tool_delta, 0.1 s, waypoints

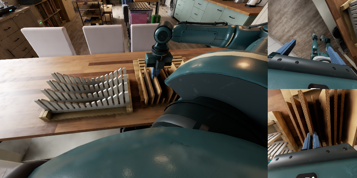R 107 361 406, 0 100 0, 99 0 11, 7. L -376 171 -50, 0 100 0, 70 0 72, 110. Base. Head -46 49. Camera 466, 0 75 66, 100 0 0

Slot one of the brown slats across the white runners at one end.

R500500494500500500493 L500500500500500500500 B500500499
